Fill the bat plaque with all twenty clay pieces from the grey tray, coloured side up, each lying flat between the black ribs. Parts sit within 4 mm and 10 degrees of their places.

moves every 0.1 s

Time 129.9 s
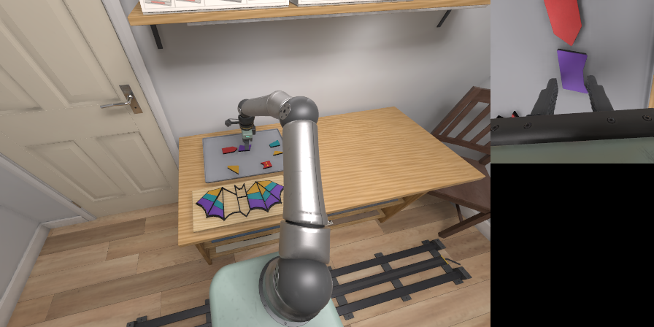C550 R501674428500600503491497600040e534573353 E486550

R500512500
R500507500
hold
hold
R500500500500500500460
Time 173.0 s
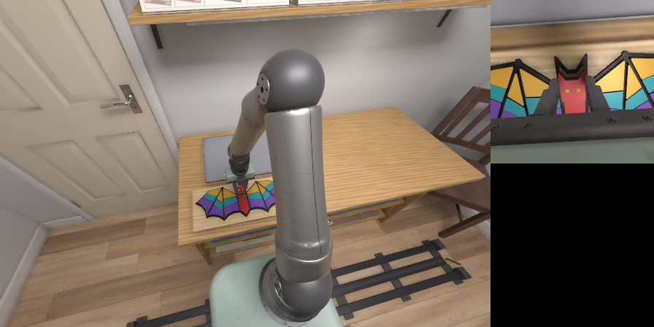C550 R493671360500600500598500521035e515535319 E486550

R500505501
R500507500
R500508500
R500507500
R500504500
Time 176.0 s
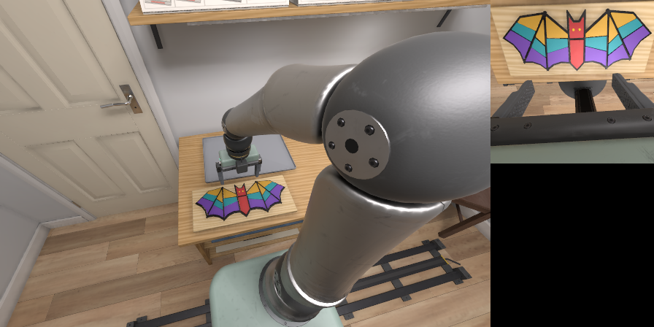C550 R494629343500600500597500525110e524518275 E486550

hold
hold
hold
hold
hold
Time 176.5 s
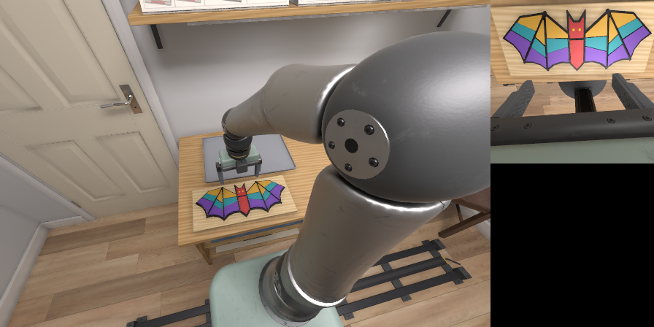C550 R494629343500600500597500525110e524518275 E486550

hold
hold
hold
hold
hold
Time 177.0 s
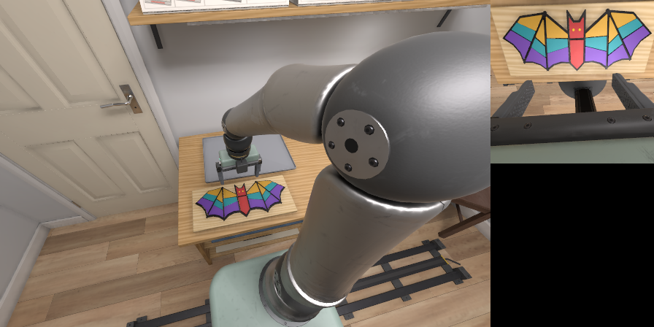C550 R494629343500600500597500525110e524518275 E486550

done
